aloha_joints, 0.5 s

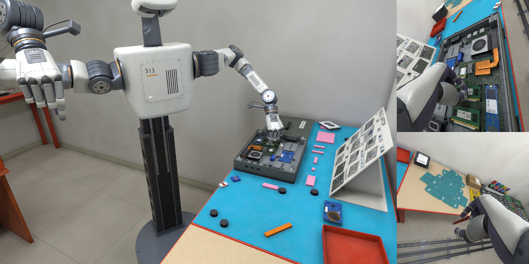R joints 147 77 -115 116 97 -80 29, 457 -344 453, 0 0 -100, 98 18 0, 15, tips 15 25 125, 15 68 125, 6 43 74, -10 41 66, -22 39 60. L joints 92 132 -131 116 110 -30 -64, 195 491 48, 0 1 -100, -92 40 0, 0, tips 13 -42 122, 17 -51 123, 7 -45 64, -10 -42 57, -22 -41 52. Torso joints 746. Base. Camera 1072 -279 628, -83 37 -41, 42 91 -5
[1.601, 2.305, -2.280, 2.020, 1.916, -0.525, -1.119, 0.00, 0.013, -0.042, 0.122, 0.017, -0.051, 0.123, 0.007, -0.045, 0.064, -0.010, -0.042, 0.057, -0.022, -0.041, 0.052, 2.569, 1.349, -2.011, 2.028, 1.688, -1.392, 0.505, 0.16, 0.015, 0.025, 0.125, 0.015, 0.068, 0.125, 0.006, 0.043, 0.074, -0.010, 0.041, 0.066, -0.022, 0.039, 0.060, 0.746, 0.000, 0.000, 0.000]

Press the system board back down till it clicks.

[1.585, 2.336, -2.234, 2.060, 1.899, -0.561, -1.098, 0.26, 0.016, -0.017, 0.125, 0.014, -0.073, 0.126, 0.006, -0.044, 0.074, -0.010, -0.040, 0.063, -0.021, -0.039, 0.058, 2.568, 1.352, -2.012, 2.030, 1.686, -1.390, 0.504, 0.16, 0.015, 0.026, 0.125, 0.015, 0.068, 0.125, 0.006, 0.043, 0.075, -0.010, 0.041, 0.066, -0.021, 0.039, 0.060, 0.748, 0.000, 0.000, 0.000]
